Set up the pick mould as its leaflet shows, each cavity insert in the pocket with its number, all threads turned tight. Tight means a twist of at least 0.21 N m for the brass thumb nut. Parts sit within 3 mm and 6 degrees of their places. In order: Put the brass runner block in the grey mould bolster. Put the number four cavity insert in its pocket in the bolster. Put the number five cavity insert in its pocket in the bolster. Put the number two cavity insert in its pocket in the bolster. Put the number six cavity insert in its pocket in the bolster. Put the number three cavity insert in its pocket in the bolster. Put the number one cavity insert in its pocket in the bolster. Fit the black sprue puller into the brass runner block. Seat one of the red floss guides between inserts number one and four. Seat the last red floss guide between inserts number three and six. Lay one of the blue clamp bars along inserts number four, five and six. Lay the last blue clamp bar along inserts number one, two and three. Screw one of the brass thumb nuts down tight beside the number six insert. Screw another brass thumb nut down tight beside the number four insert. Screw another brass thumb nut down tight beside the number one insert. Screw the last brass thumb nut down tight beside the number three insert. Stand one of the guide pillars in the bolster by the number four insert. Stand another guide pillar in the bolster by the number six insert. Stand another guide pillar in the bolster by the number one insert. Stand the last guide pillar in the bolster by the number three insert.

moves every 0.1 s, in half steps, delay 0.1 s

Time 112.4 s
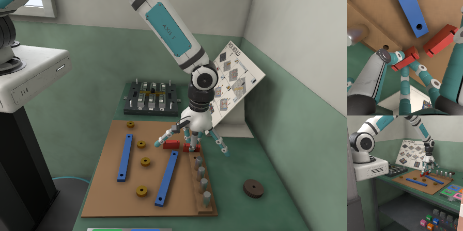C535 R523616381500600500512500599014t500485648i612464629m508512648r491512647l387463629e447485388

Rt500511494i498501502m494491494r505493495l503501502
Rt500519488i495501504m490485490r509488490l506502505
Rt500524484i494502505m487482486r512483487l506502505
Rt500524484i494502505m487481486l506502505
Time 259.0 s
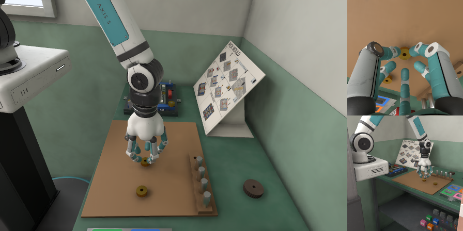C535 R486612364500600500592500460037t500473646i525491646m516521646r485521647l475492647e428467380

hold
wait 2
R496502498t500498500i502500500m501502500r499502500l498499500
R496506498
R496516498503500500500t500498500i502500500r499502500
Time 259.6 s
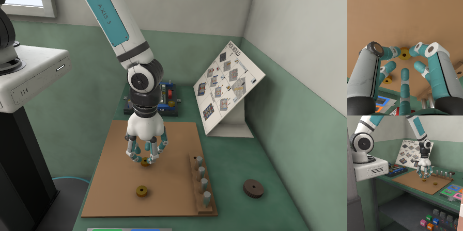C535 R486612364500600500592500460038t500473646i526491647m516522646r484522647l474492647e428467380

R497522500r499501500
R499526498
R499524498
R497518500
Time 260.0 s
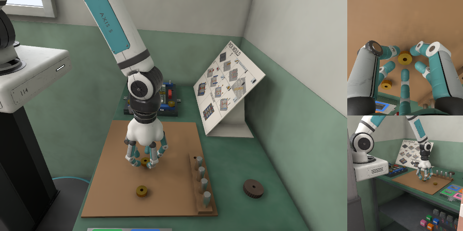C535 R486617364500600501592501460042t500471646i527491647m517523646r483523647l473491647e431470379

R497510500
R497504500
hold
hold
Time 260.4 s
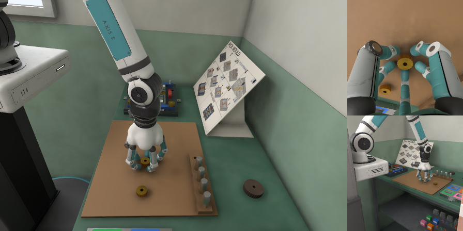C535 R486620364500600501592501460042t500471646i527491647m517523646r483523647l473491647e433471378

Rt500503500i497501500m499498500r502497500l503501500
Rt500506500i493502500m497495500r504494500l507502500
Rt500509500i491503500m495492500r506492500l510503500
Rt500504500i495502500m497496500r503496500l505502500
Rt500505500i495502500m497496500r503496500l505502500
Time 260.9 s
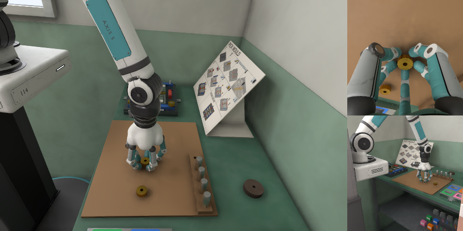C535 R486620364500600501592501460031t500477646i522493647m514519647r486519647l478493647e433471378

Rt500503498i495502497m497496498r504495497l506502497
Rt500511494i484505491m491487492r510486491l516505491
Rt500517490i476508484m485480485r515479484l524508484
Rt500512494i483505490m489486490r511485490l517506490
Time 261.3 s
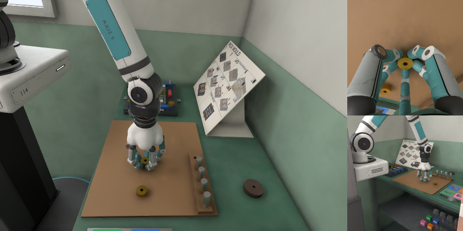C535 R486620364500600501592501460025t500480646i519494646m513517646r488517647l481494647e433471378

Rt500512494i482505489m488485489r512484489l518506489
Ri481505489
hold
hold
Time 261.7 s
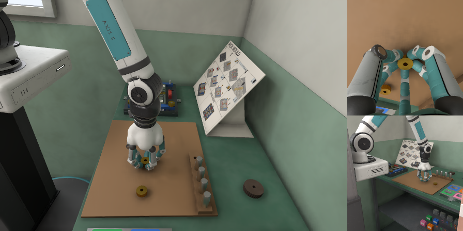C535 R486620364500600501592501460024t500480646i519494646m512516646r488516646l482494646e433471378

R499490498500492500500
R499480498500480500500
R497464500499460498500
R497450500499444498500
